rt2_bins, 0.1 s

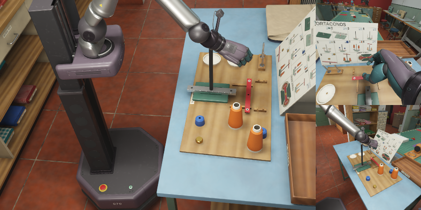R 655 -107 213, 32 42 -85, 84 -54 5, 17, tips 15 24 124, 15 70 126, 6 43 74, -10 40 66, -22 39 59. Base. Camera 465 -1248 1186, -10 68 -73, 99 3 -11

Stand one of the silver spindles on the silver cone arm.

0 139 143 122 117 135 133 210 128 128 128 128 128 128 128 128 128 128 128 128 128 128 128 128 128 128
